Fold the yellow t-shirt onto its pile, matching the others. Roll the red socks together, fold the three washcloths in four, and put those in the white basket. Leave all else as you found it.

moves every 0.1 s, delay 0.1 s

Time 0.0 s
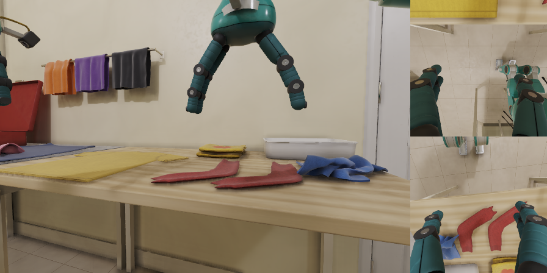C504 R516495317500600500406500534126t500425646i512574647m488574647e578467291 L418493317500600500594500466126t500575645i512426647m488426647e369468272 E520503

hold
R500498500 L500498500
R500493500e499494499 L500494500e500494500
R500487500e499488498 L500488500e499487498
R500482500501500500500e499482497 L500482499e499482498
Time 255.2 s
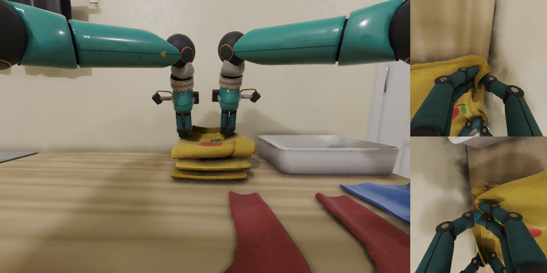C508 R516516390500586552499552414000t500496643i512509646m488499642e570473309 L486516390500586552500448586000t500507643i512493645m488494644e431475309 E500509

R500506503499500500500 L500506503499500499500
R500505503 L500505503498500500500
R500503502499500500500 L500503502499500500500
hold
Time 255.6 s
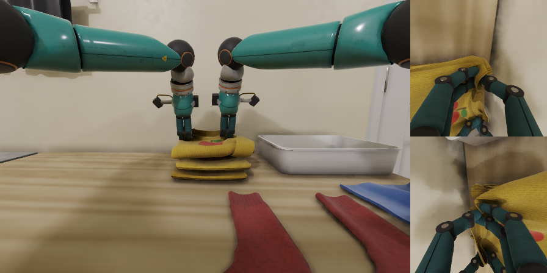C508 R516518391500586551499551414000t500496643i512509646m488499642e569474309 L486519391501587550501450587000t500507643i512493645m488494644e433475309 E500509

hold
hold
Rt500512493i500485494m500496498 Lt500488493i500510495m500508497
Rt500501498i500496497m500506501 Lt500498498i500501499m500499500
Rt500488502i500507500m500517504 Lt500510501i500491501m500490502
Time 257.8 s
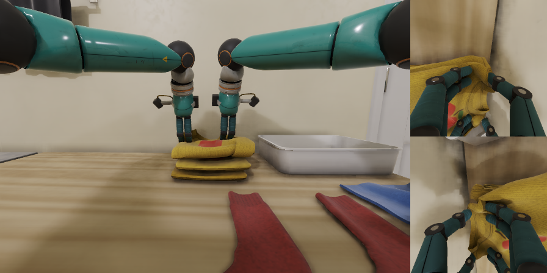C508 R516519392500587550499550413024t500479645i512520647m488520646e568474309 L486519392501587550500450587025t500522646i512480646m488480646e433475309 E500509

R500497504 L500496504499500500500
R500495504499500500500m500499500 L500495505
R500493503 L499493504499500500500
R500491502499500500500 L499492501
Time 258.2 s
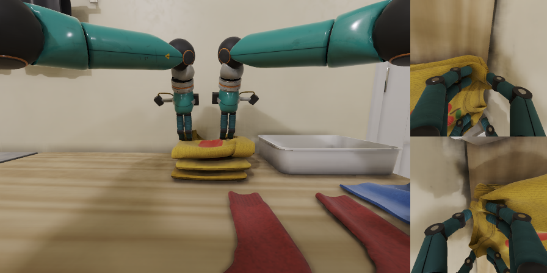C508 R516517393500587549500549413025t500479645i512520647m488521647e566473309 L486517393501587548501452587025t500522646i512480646m488480646e435474310 E500509

R500490500 L500490500
R500489499 L500489500
R501487499t500491501i500508500m500508500 L499488499t500508499i500491500m500491500
R502487499t500483501i500517500m500517500 L499487498t500517499i500483500m500483500
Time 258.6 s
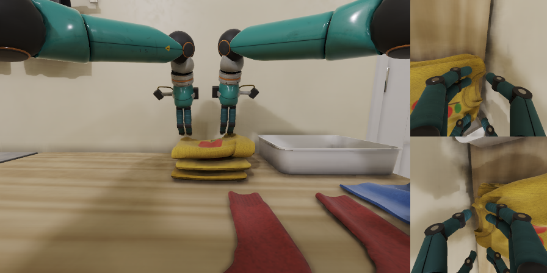C508 R517512393500588548500548412025t500479645i512521647m488520647e565471309 L486512393501588548501452588025t500522646i512480646m488480646e436471310 E500509

R502488498499500499500t500476500i500524500m500524500 L499487498499499500500t500524500i500475500m500476500
R502488497498500499500t500474500i500526500m500527500 L498488498498500500500t500526500i500473500m500474500
R502489496497500500500m500519499 L498489497497500500500i500481500
R503489496497500500500 L497489495497500500500
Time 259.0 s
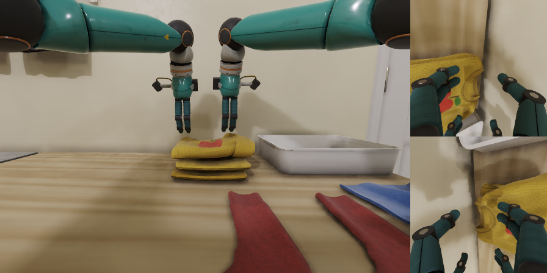C508 R517507392501589546500546411076t500453646i512546647m488546648e565467309 L485507392501589546500454589077t500548646i512454647m488454647e436468310 E500509

R505490494497500500500 L498489494497500500500
R506490492497500500500m500502500 L496490492496500500500
R506490490496500500500 L496490490496500500500
R506490488496500500500 L496490489496500500500
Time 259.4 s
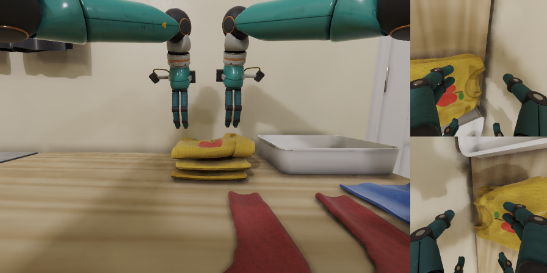C508 R519502389500591542500542409089t500446646i512552647m488553647e566465309 L483502389500591542500458591089t500554645i512448647m488448647e435465310 E500509

R507490487496500500500i500501500 L495490487496500500500
R508490486496500500500 L494490486496500500500
R509490485496500500500 L494491484496500500500
R510491483496500500500 L493491483496500501500
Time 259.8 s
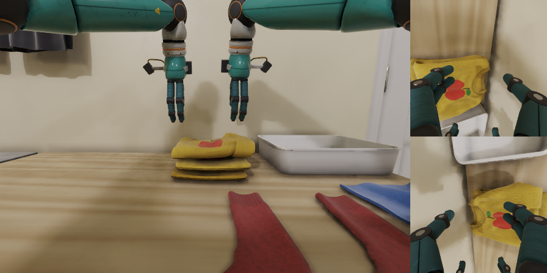C508 R523498383500593537500537407090t500446646i512553647m488553647e570463308 L481498383500593536500464593089t500554645i512448647m488448646e432463309 E500509

R510492483497500500500 L493492483496500500500
R509493484497500500500 L493492484497500500500
R508494485497500500500e512494497 L494494485497500500500
R507496487497500500500 L495495488497500500500
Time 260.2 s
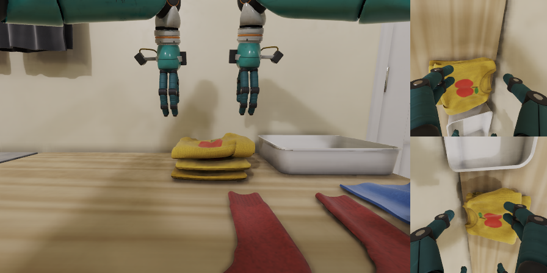C508 R527495376500595532500532405090t500446646i512553647m488553647e577462307 L478495376500595532500468595089t500554645i512448647m488448646e426462309 E500509

R506496491 L496497491
R504498494498500500500 L497498494
R502499497 L498499496499500500500
hold
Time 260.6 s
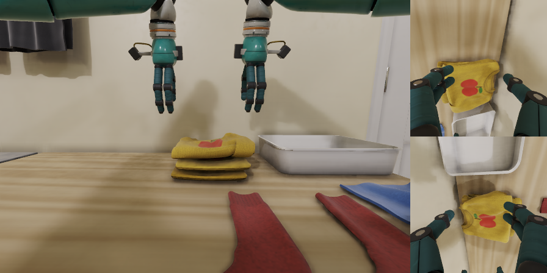C508 R529493372500595530500530405090t500446646i512553647m488553647e581460306 L476493372500595530500470595089t500554645i512448647m488448646e423462308 E500509

hold
hold
R499500499500501500500t500495500i500505500m500505500
R499500499500502500500
R499500499499504501500
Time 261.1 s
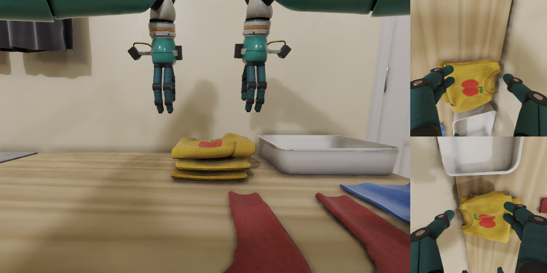C508 R529493372500596529499529404091t500445646i512553647m488554647e581460306 L476493372500596529500471596089t500554645i512448647m488448646e423461308 E500509

R499500500499505501500
R499500500498507501500
R499500499498509501500
R498500498498510502500
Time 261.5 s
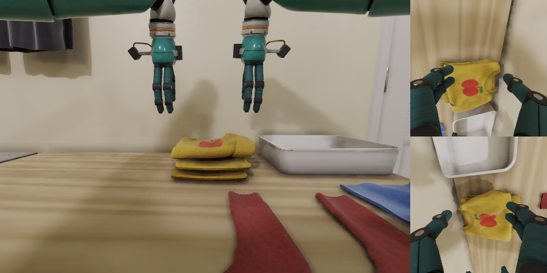C508 R529493371502596528491528404099t500442646i512557647m488558647e579460306 L476493372500596529500471596089t500554645i512448647m488448646e423461308 E500509

R498501498498512502500
R498502498497513502500
R498502499497514502500
R498503499497514502500
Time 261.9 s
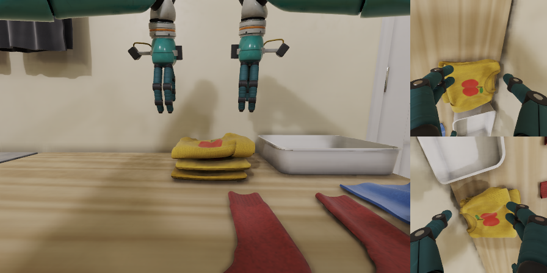C508 R528494370503597524474524406099t500441646i512557647m488558647e577460307 L476493372500596529500471596089t500554645i512448647m488448646e423461308 E500509

R498503498497514502500
R498503498497515502500
R498503498497515502500
R498504498497514502500
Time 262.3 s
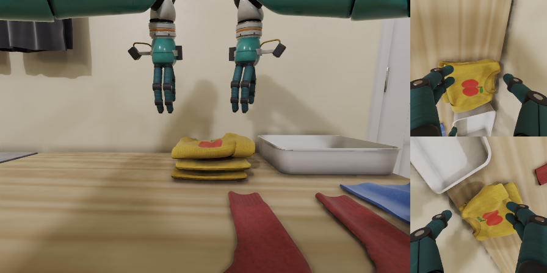C508 R527495370505598519453519414099t500441646i512557647m488558647e573461308 L476493372500596529500471596089t500554645i512448647m488448646e423461308 E500509

R498504499497514502500
R498505499497514502500
R498505498497514503500
R498505498497514503500
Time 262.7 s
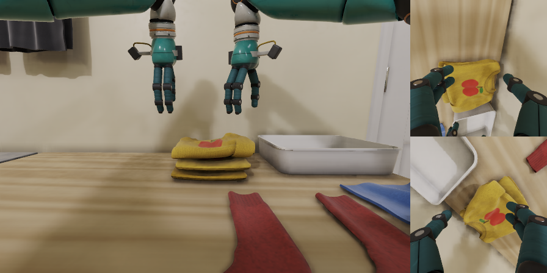C508 R526497369505599513435513425099t500441646i512557647m488558647e571461308 L476493372500596529500471596089t500554645i512448647m488448646e423461308 E500509

R499505499497514502500
R499505499497514502500e498495500
R498506498497515502500e499493500
R498505499497515502500
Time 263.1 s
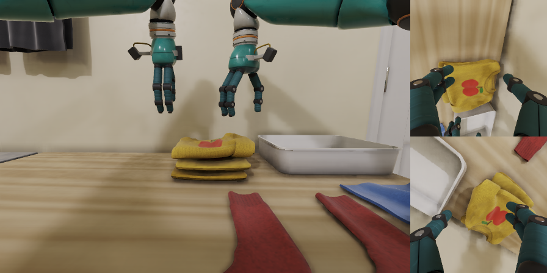C508 R525499368504600507420508441099t500441646i512557647m488558647e569462308 L476493372500596529500471596089t500554645i512448647m488448646e423461308 E500509

R499506499497514502500
R499506498497514503500
R499506498497514502500
R499506499498513501500
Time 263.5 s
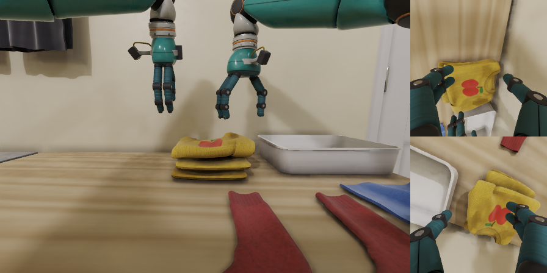C508 R525502367501600502407502463099t500441646i512557647m488558647e568462309 L476493372500596529500471596089t500554645i512448647m488448646e423461308 E500509

R498508499498512501500
R498509498499512501500
R498510498500512500500
R499511498500511500500
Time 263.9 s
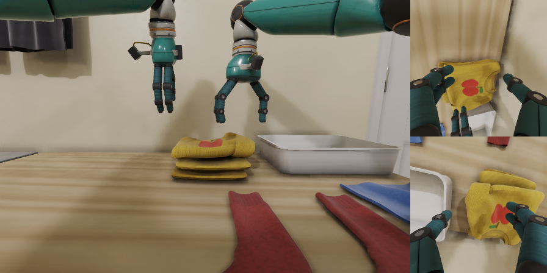C508 R524505366500600499402500479099t500441646i512557647m488558647e568464309 L476493372500596529500471596089t500554645i512448647m488448646e423461308 E500509

R499513498500510500500
R499515499500510500500
R499516500500510500500
R500518500
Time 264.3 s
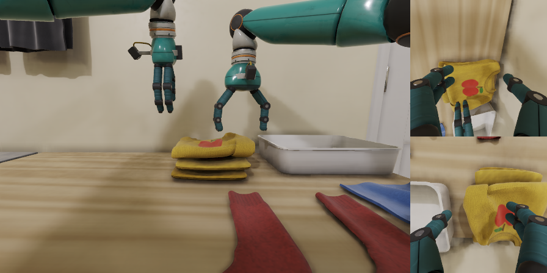C508 R523510366500600500400500495099t500441646i512557647m488558647e569468309 L476493372500596529500471596089t500554645i512448647m488448646e423461308 E500509

R500519500
R500518500
R500516500
R500512500
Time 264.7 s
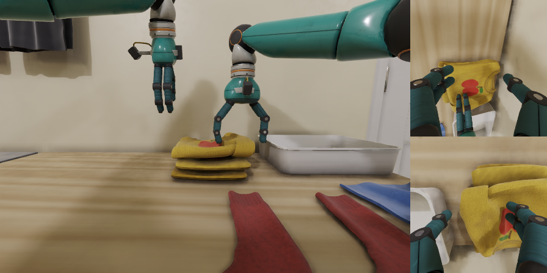C508 R523518366500600500400500500099t500441646i512557647m488558647e570472309 L476493372500596529500471596089t500554645i512448647m488448646e423461308 E500509

R500509500
hold
hold
hold
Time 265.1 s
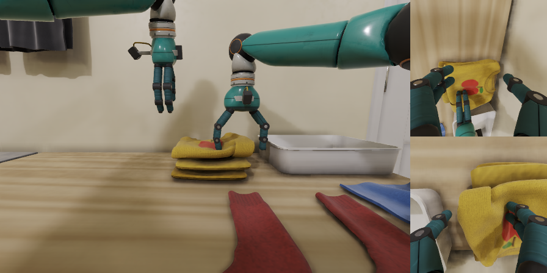C508 R523522365500600500400500500099t500441646i512557647m488558647e570475309 L476493372500596529500471596089t500554645i512448647m488448646e423461308 E500509

hold
R499500500t500503500i500499500m500499500
R498500500t500509500i500495500m500494500
R497500500t500504500i500496500m500495500
R497500500t500503500i500496500m500495500
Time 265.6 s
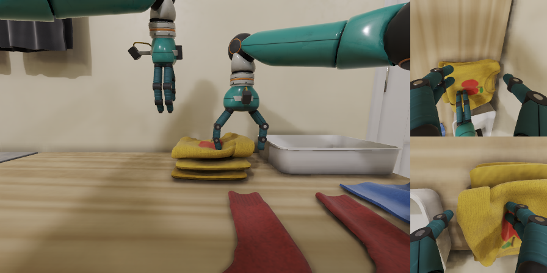C508 R523522365500600500400500500090t500447646i512554647m488554647e569474309 L476493372500596529500471596089t500554645i512448647m488448646e423461308 E500509

R497500500i500496500m500496500
R497500500i500496500m500495500
R497500500t500501500i500496500
R497500500t500503500i500496500m500495500
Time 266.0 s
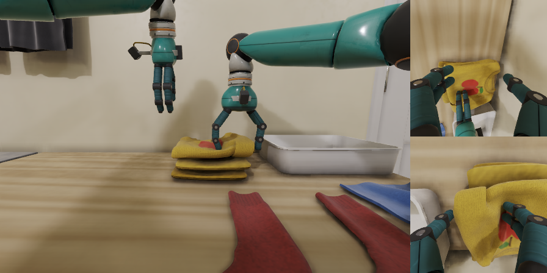C508 R521522365500600500400500500086t500447646i512551647m488550647e569474309 L476493372500596529500471596089t500554645i512448647m488448646e423461308 E500509

R497500500i500496500m500496500
R497500500t500503500i500496500m500495500e499496500
R497500500t500503500i500496500m500495500
R498500500500501500500t500507500i500496500m500495500
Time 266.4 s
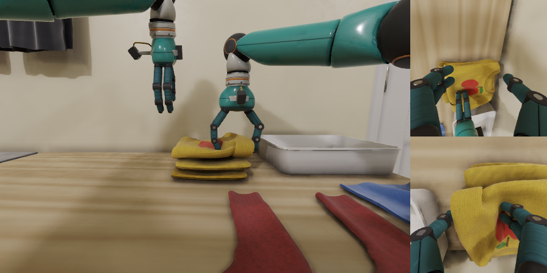C508 R520522365500600500400500500079t500450646i512546647m488546647e568474309 L476493372500596529500471596089t500554645i512448647m488448646e423461308 E500509

R497501500t500503500i500496500m500495500
R497500500t500507500i500495500m500495500
R497500500t500502500i500495500m500495500
R497500500t500506500i500495500m500495500
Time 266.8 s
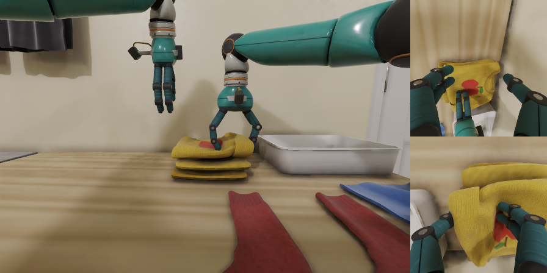C508 R519522365500600500400500501068t500456646i512542647m488541647e567473309 L476493372500596529500471596089t500554645i512448647m488448646e423461308 E500509

R497500500i500495500m500496500
R497500500i500495500m500495500
R497500500t500505500i500495500
R497500500t500505500i500495500m500495500
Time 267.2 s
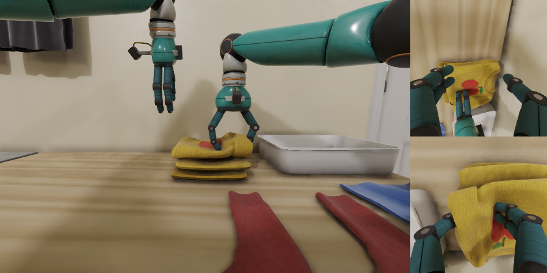C508 R518522365500600500400500501059t500460646i512536647m488536647e566473309 L476493372500596529500471596089t500554645i512448647m488448646e423461308 E500509

R497500500i500495500m500495500
R498500500t500506500
R499500500t500507498i500495499m500495499
Rt500516496i500488497m500489497
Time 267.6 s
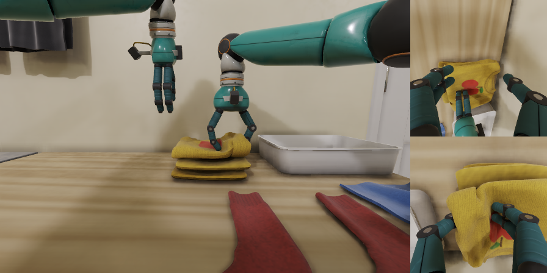C508 R517522365500600500400500501049t500466646i512531647m488531647e565473309 L476493372500596529500471596089t500554645i512448647m488448646e423461308 E500509

Rt500520494i500484496m500485496
Rt500512497i500490498m500490498
Rt500504500i500495500m500495500
hold
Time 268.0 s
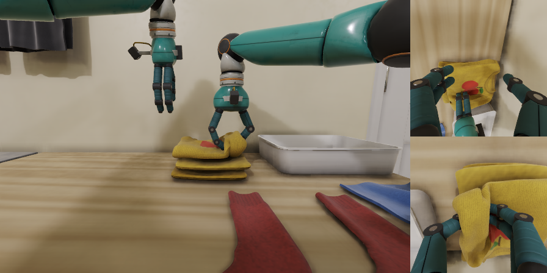C508 R516522365500600500400500501020t500482642i512519645m488519644e565473309 L476493372500596529500471596089t500554645i512448647m488448646e423461308 E500509

Rt500497502i500500501m500500501
Rt500497502i500500501m500501501
Ri500501501
Rt500491502i500507502m500508502
Rt500479502i500521502m500521502
Rt500472501i500529501m500528501
Rt500477500i500525500m500524500
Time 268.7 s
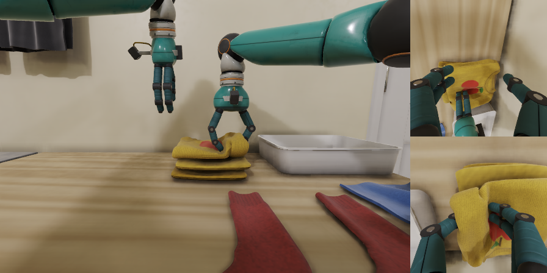C508 R517522365500600500400500501047t500467646i512531648m488531647e565473309 L476493372500596529500471596089t500554645i512448647m488448646e423461308 E500509

Ri500515499
hold
hold
hold
hold
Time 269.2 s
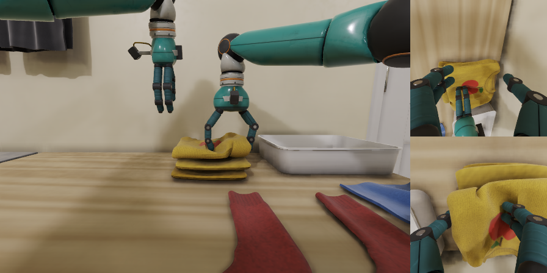C508 R517522365500600500400500501084t500449646i512550647m488550647e565473309 L476493372500596529500471596089t500554645i512448647m488448646e423461308 E500509

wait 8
R501500500
R502499500
R502499500
R502500500
R502500501
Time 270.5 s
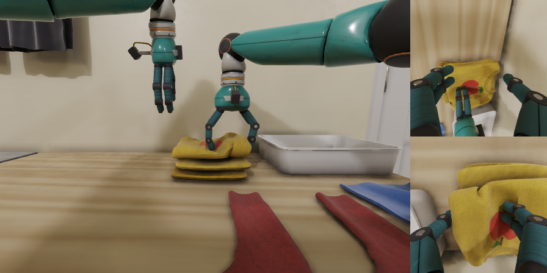C508 R517522365500600500400500501084t500449646i512550647m488550647e565473309 L476493372500596529500471596089t500554645i512448647m488448646e423461308 E500509

R503499501
R503499500
R503499500
R503498500
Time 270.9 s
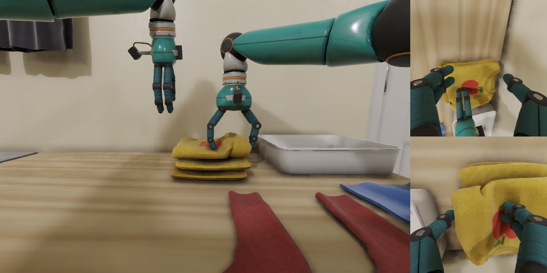C508 R518522366500600500400500501084t500449646i512550647m488550647e566473309 L476493372500596529500471596089t500554645i512448647m488448646e423461308 E500509

R503497500
R503497500
R503497500
R502497500
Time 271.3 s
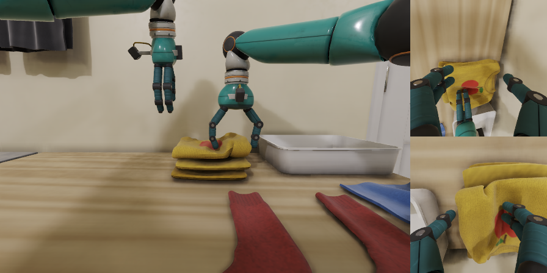C508 R520521366500600500400500501084t500449646i512550647m488550647e567473309 L476493372500596529500471596089t500554645i512448647m488448646e423461308 E500509

R501497500
R501497500
R501495500
R501494500
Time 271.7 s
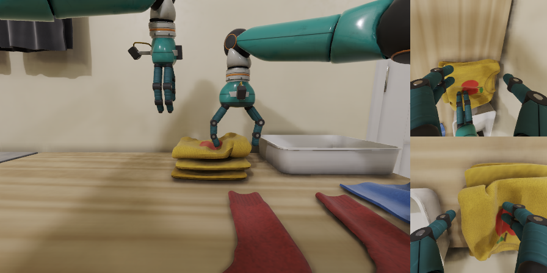C508 R520520366500600500400500501084t500449646i512550647m488550647e567472309 L476493372500596529500471596089t500554645i512448647m488448646e423461308 E500509

R500493500
R500492500
R500491500
R501490500
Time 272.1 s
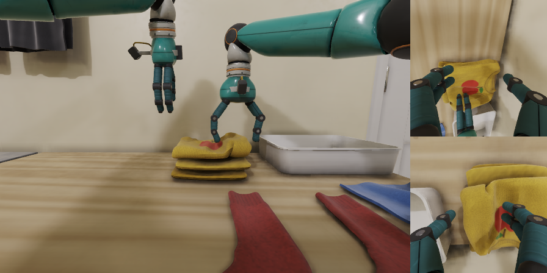C508 R520516366500600500400500501084t500449646i512550647m488550647e567471309 L476493372500596529500471596089t500554645i512448647m488448646e423461308 E500509

R501490500
R500490500
R500490500
R500491500
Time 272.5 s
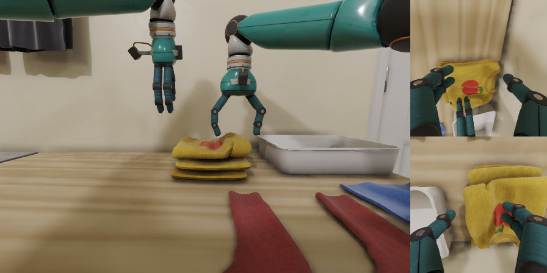C508 R521512366500600500400500501084t500449646i512550647m488550647e567468309 L476493372500596529500471596089t500554645i512448647m488448646e423461308 E500509

R500492500
R500493500
R500496500
hold
